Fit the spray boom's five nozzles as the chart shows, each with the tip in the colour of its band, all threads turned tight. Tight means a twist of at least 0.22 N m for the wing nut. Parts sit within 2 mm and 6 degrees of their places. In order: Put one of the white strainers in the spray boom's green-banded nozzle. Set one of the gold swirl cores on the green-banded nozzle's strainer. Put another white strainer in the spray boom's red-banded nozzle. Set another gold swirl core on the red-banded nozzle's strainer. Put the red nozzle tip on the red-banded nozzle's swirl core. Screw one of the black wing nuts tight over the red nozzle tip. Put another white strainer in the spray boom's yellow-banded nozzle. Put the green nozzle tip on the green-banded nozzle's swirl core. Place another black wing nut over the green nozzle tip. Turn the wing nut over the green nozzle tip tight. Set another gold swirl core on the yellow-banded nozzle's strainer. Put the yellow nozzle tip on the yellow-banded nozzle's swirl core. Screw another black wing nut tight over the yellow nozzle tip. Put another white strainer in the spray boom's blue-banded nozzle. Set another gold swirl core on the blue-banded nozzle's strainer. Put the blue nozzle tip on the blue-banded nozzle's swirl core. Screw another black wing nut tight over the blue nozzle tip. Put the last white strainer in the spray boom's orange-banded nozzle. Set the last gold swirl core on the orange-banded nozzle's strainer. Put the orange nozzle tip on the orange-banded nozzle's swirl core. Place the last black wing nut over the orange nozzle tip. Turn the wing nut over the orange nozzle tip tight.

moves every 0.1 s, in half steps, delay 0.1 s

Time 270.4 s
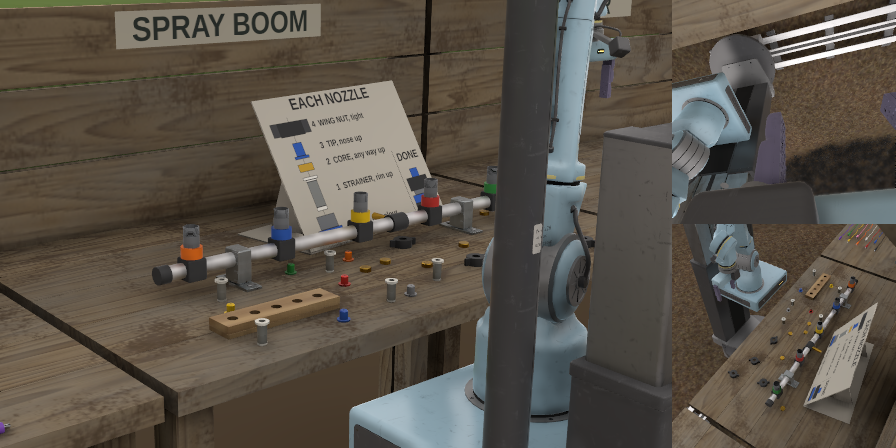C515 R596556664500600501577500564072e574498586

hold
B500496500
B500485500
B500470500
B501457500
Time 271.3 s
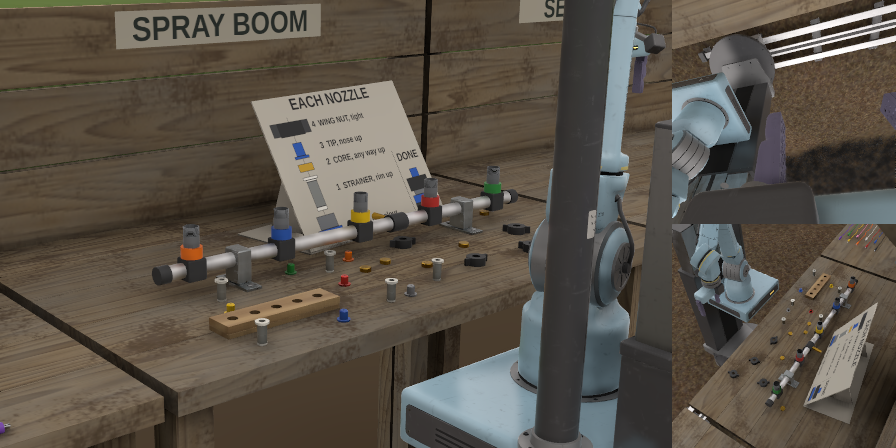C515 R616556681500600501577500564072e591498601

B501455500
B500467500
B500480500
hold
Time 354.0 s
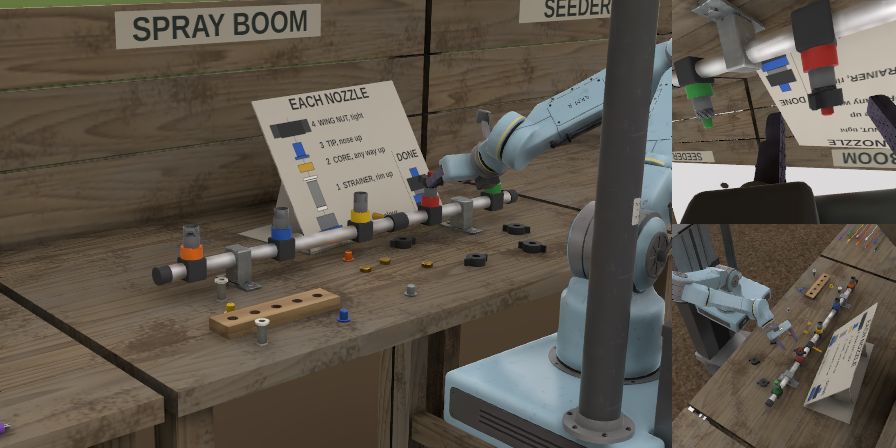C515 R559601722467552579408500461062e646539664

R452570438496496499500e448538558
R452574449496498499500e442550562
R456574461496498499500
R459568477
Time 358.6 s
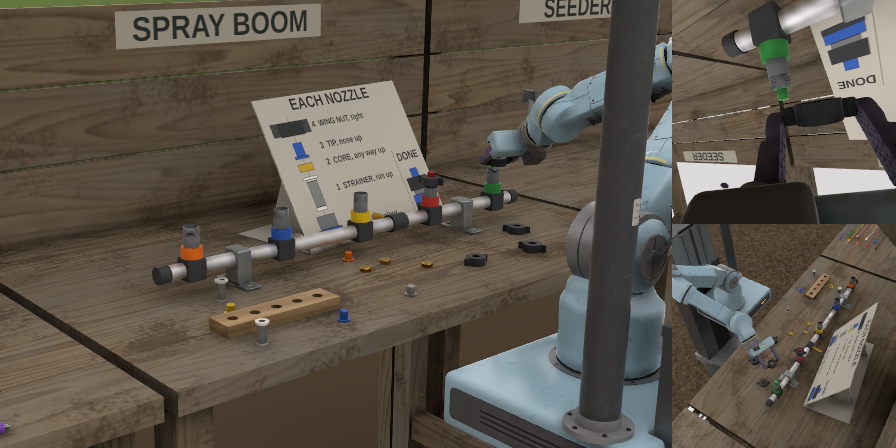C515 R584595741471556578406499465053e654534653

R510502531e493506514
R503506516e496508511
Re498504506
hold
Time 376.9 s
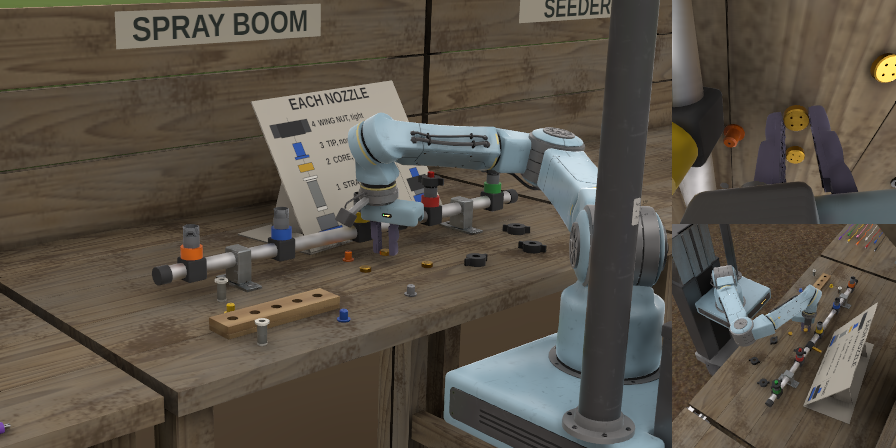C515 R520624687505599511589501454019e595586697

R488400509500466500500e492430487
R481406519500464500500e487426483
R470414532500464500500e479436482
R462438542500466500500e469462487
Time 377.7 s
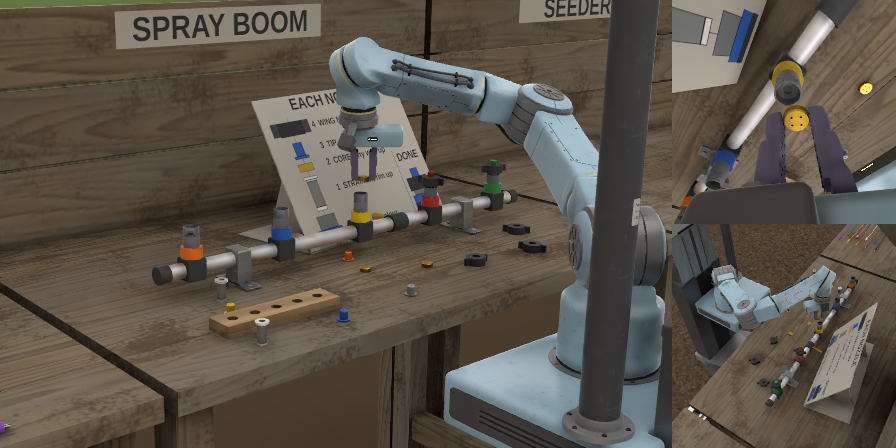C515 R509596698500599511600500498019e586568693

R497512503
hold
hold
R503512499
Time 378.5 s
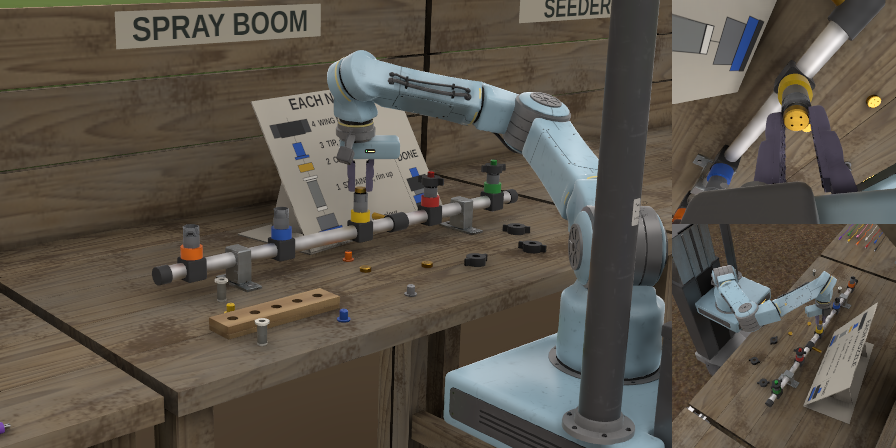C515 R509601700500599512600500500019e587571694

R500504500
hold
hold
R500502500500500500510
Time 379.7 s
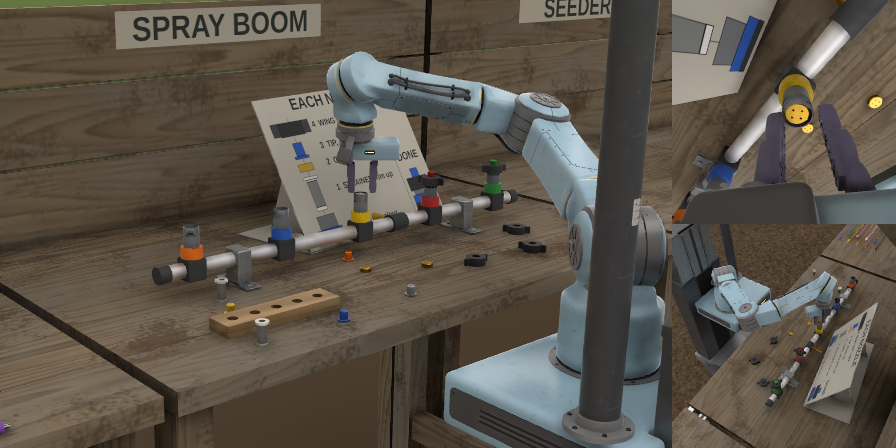C515 R508601699500599512600500500026e587571694

R474478459498494499500e472480490
R459488437498490499500e457486489
R449500421498488499500e447492488
R446508413496486499500e441496486
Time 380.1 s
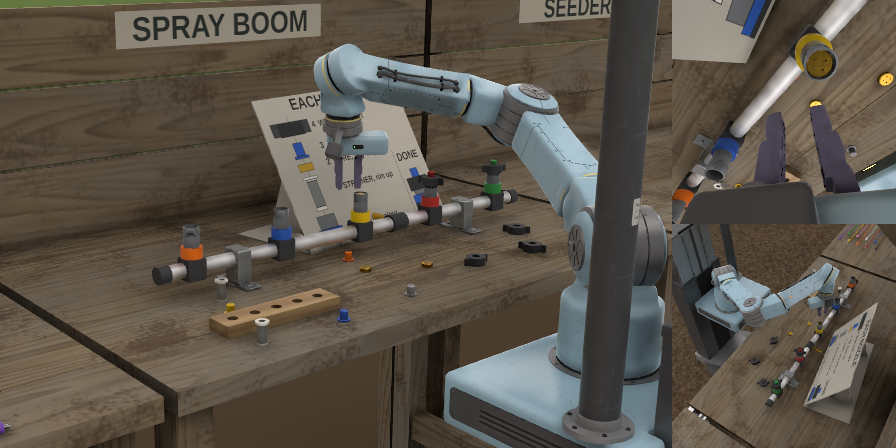C515 R501598689499599511600500505020e581567692

R445514411496484501500e436502484
R445516411496482501500e434510483
R446518411496482499500e431512480
R446520411496482499500e428510475
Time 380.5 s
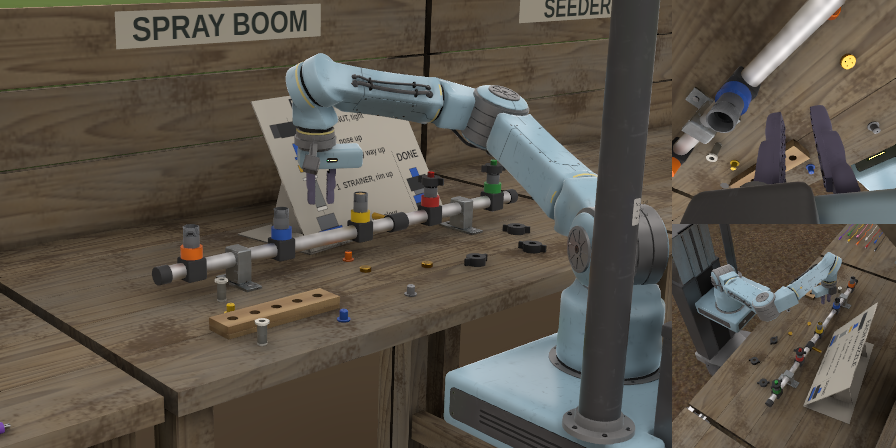C515 R489601670499600508598500518020e567568689

R446522413496482499500e429516473
R446522413494482500500e426520470
R445524411494482500500e425522465
R448526412496482499500e427522461
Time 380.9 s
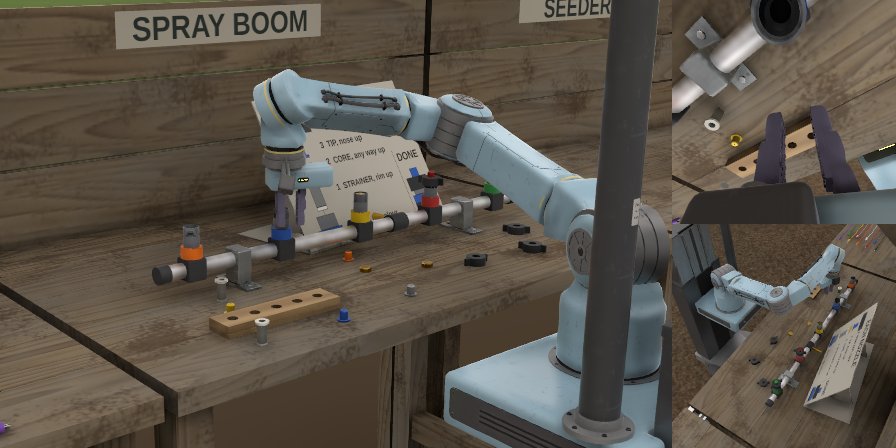C515 R479605653499600505596500529020e551571683

R448530414496482499500e426524457
R447530416496482499500e425528453
R447534416496484499500e429532450
R452538420498486499500e435534450
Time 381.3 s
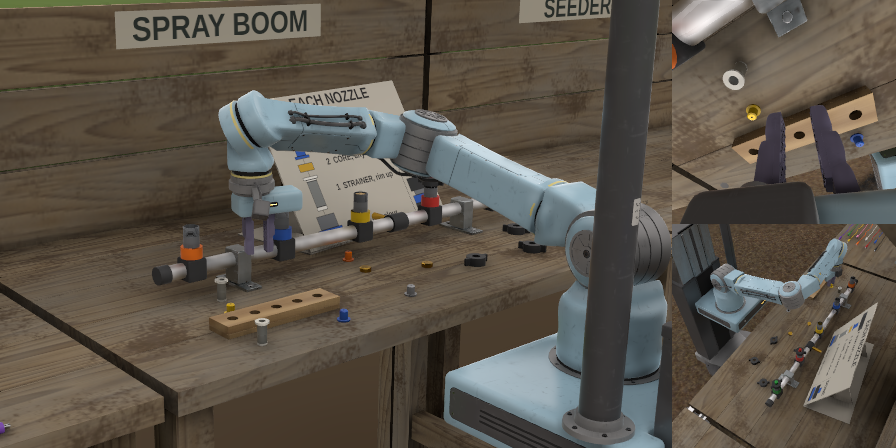C515 R467611635499600502591500542020e535576673

R460540433498488499500e449538459
R470540451498492499500e459538466
R482534473e477530481
R491524484499498502500
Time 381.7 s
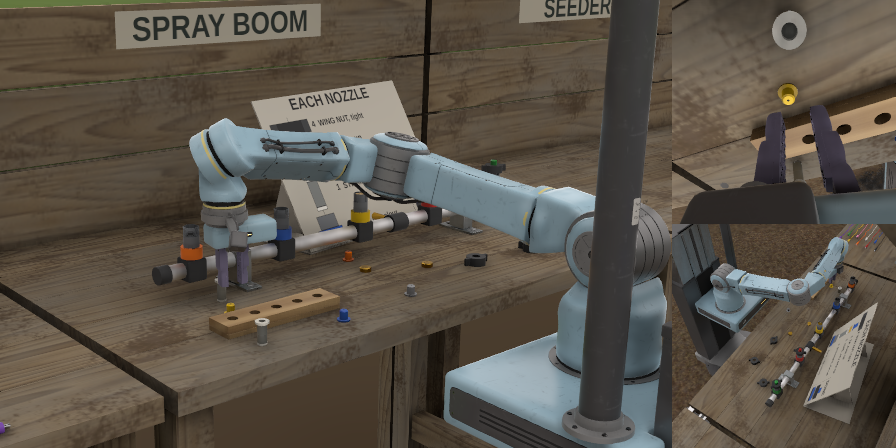C515 R457620620501600500587499550020e523583664

R498512495
hold
hold
hold
R501512503
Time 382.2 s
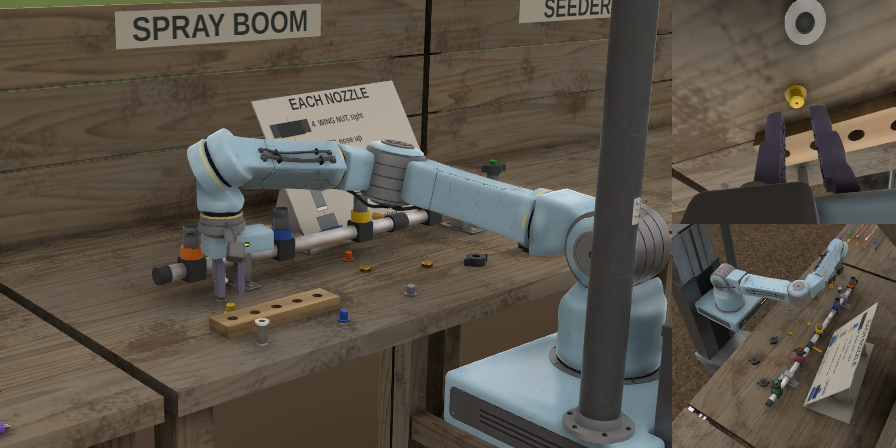C515 R457622619500600500586500550020e522586663

R505522504
R503528503
R502524501
R502520501
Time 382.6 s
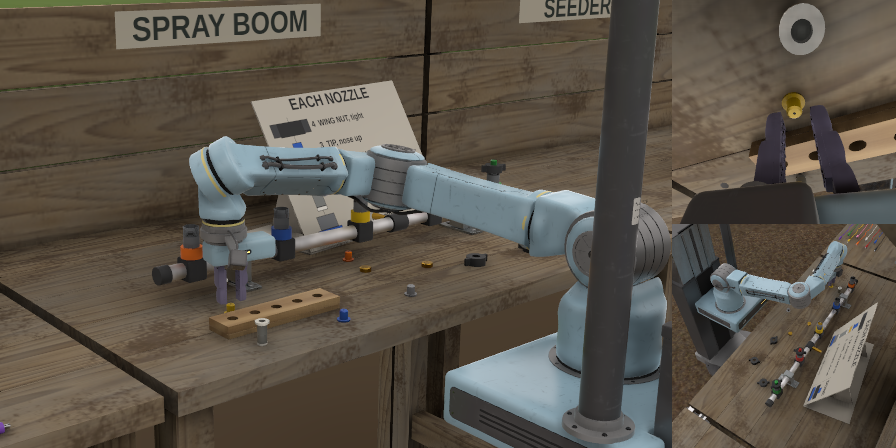C515 R457625619500600500586500550020e523589664

R506512502
R504508501
hold
hold
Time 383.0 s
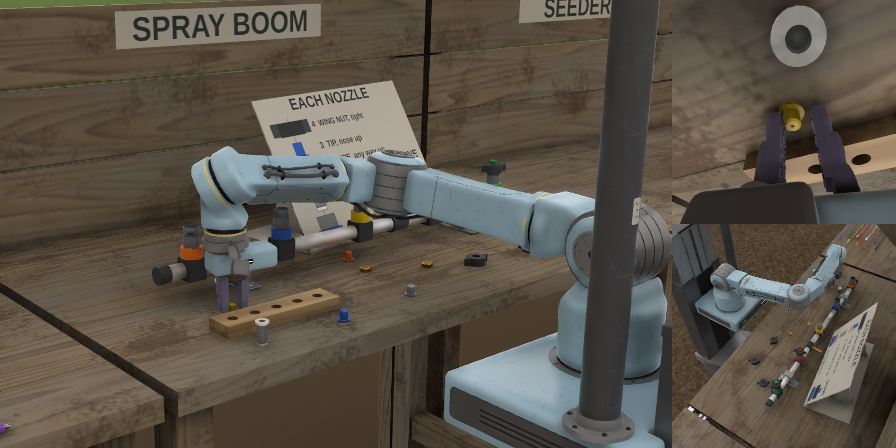C515 R458629619500600500587500550020e523591665

R500498500500500500488
hold
hold
hold
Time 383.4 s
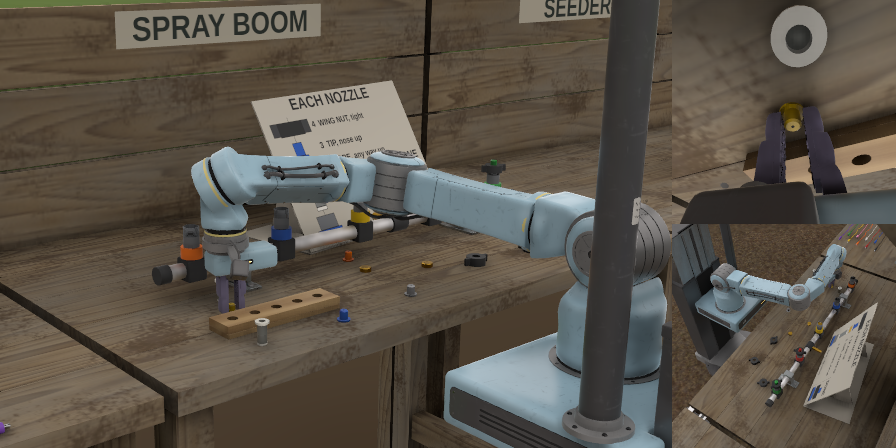C515 R458629619500600500587500550015e523591665

R499498502
R501484503500500500495e502490501
R504466508e502480501
R515446524e515460512
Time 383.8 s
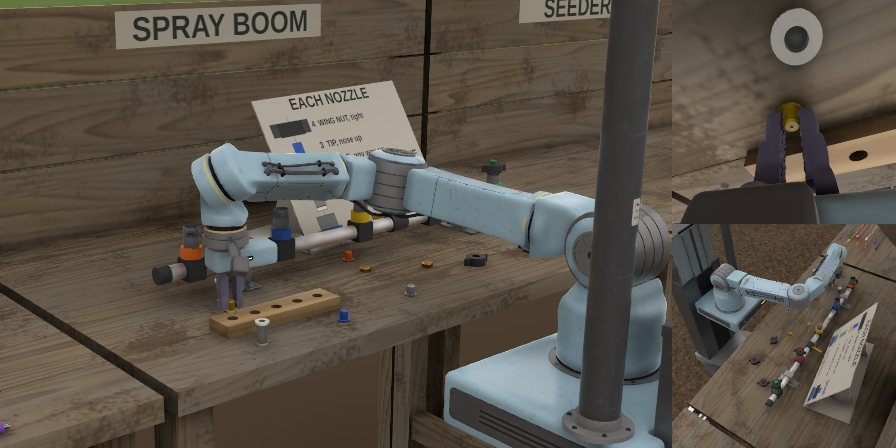C515 R458627620500600500586500550012e523590665

R527436543e533450526
R539438563e551454541
R546446573e560462547
R551454584499500497500e568470549
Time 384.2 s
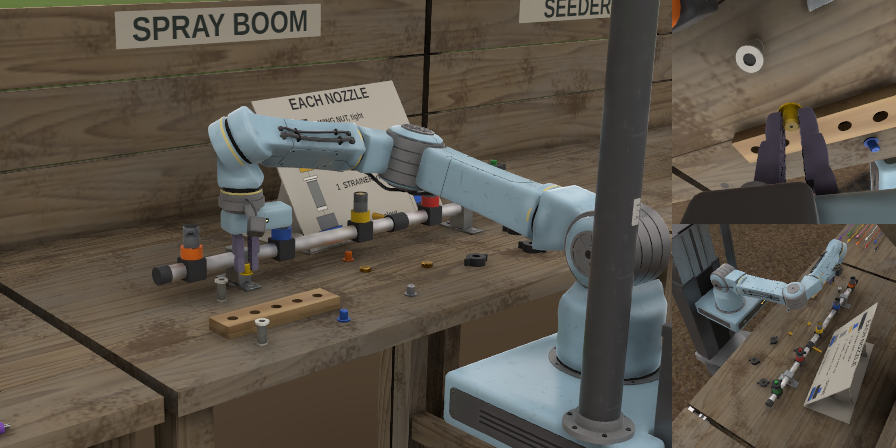C515 R465614630499600500586501550011e530581670

R553462584e569474545
R552466586e571480544
R554470587e571482540
R554474587e573490539
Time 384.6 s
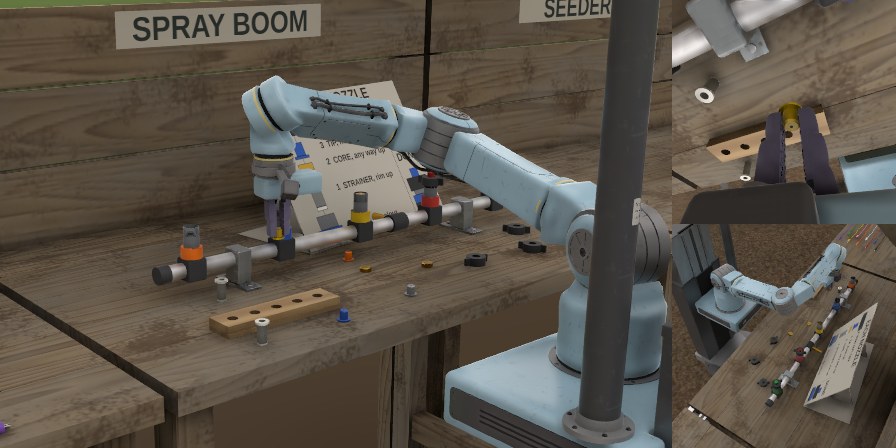C515 R475607646500600500586500550011e545576680

R557474586e573492534
R556478588e574490530
R555478589e576480525
R555480589e576476520
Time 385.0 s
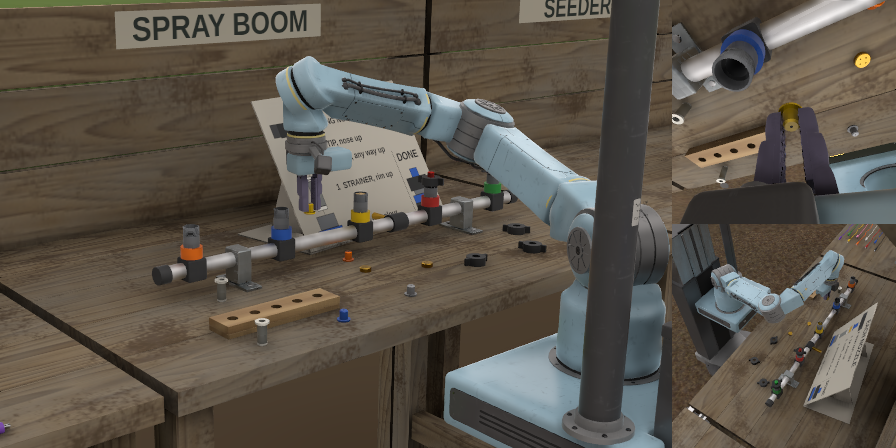C515 R489601667500600500586500551011e561573688

R555480589e570488518
R554484587e563488514
R554488587e564484510
R549492577500502500500e554492508
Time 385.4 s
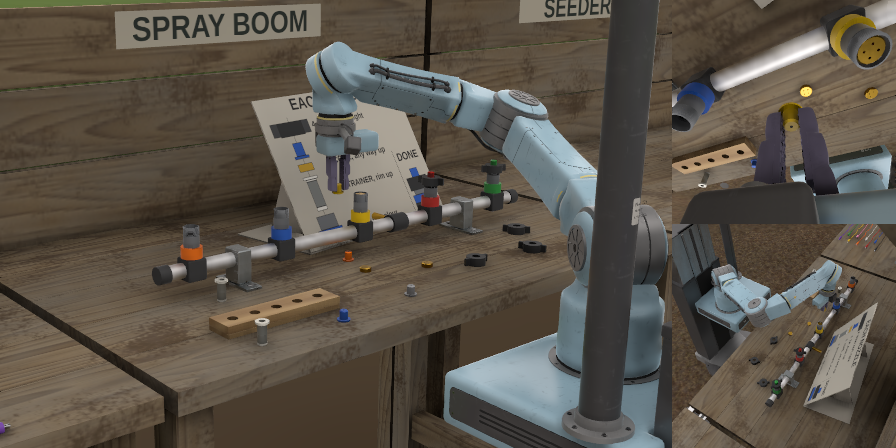C515 R500597684500600500586500551011e576570692

R539498563e540506508
R526506541
R515510522
R505508510
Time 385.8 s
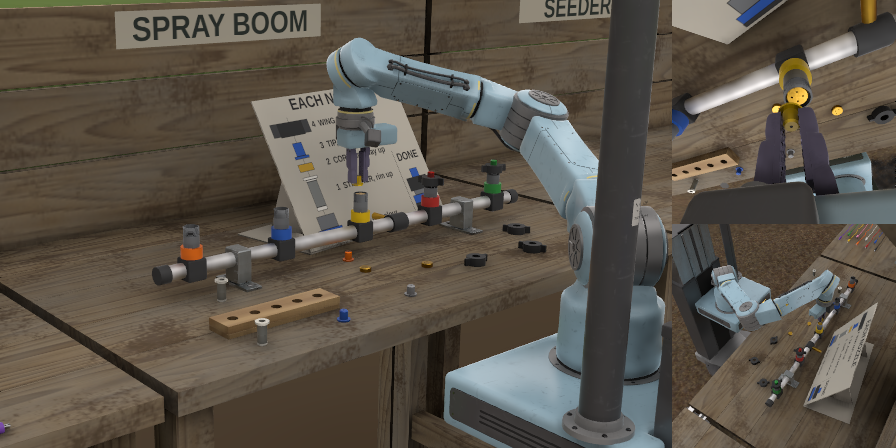C515 R509597698500600500587500550011e585570693

R501504503
hold
hold
R502510501
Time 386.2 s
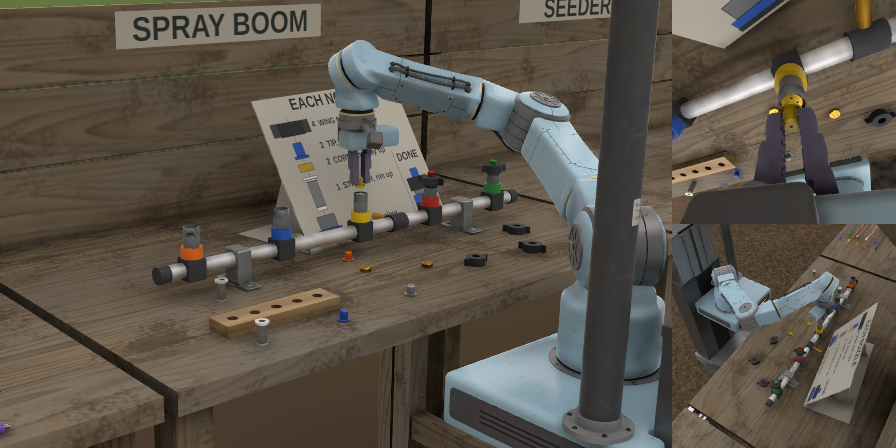C515 R510598699500600500587500550011e586571694

R503520499
R503518499
R500510500
R500506500
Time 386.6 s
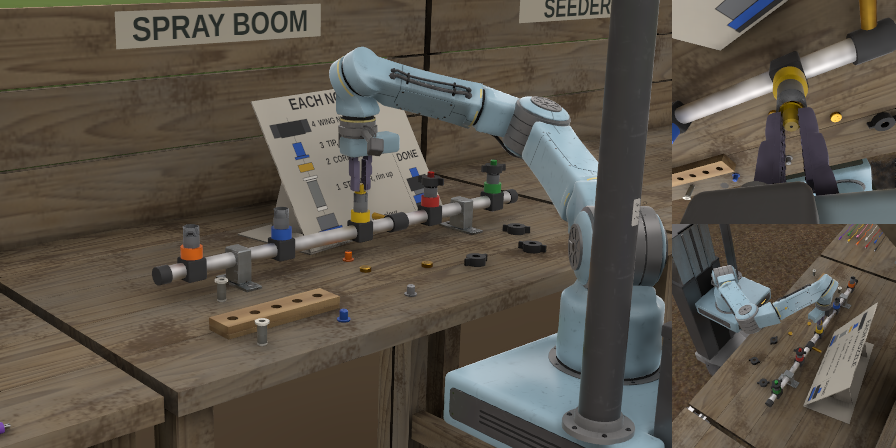C515 R510601698500600500587500550011e587573694

R500506500
hold
hold
R500504500500498500510
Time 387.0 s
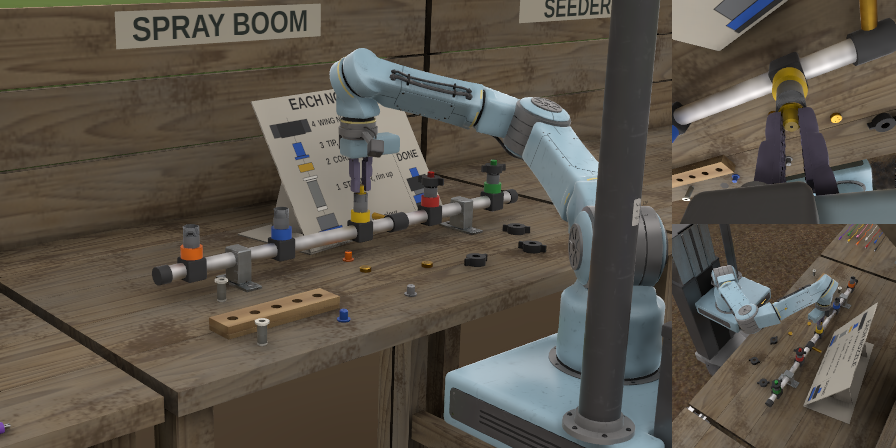C515 R510601698500600500587500550011e587573694

R500504500500498500507
hold
hold
hold
R498498499
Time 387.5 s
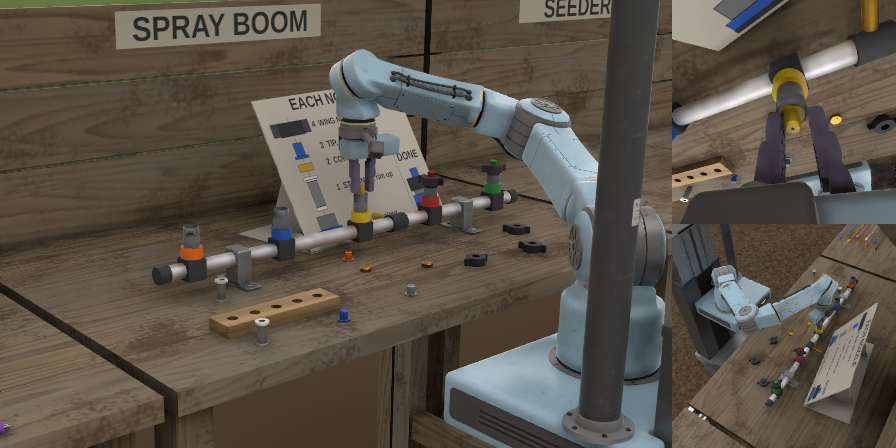C515 R510602698500600500586500551019e587574695

R496494499
R498482499
R503472503500500500525
R519468511
